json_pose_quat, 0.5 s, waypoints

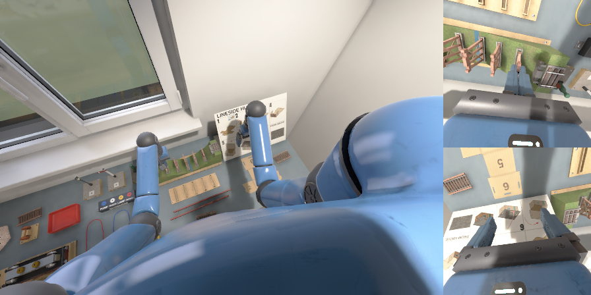R 460 -309 193, 0 0 -100, 0 100 0, 94. L 524 125 121, 0 0 -100, 0 100 0, 5. Base. Camera 91 -24 919, 45 -18 -87, -36 -93 0
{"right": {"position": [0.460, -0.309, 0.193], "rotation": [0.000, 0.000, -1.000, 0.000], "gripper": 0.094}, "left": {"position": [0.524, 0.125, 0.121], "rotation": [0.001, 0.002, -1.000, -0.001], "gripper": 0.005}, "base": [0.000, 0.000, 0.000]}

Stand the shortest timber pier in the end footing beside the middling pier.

{"left": {"position": [0.524, 0.124, 0.115], "rotation": [0.001, 0.002, -1.000, 0.000], "gripper": 0.000}}
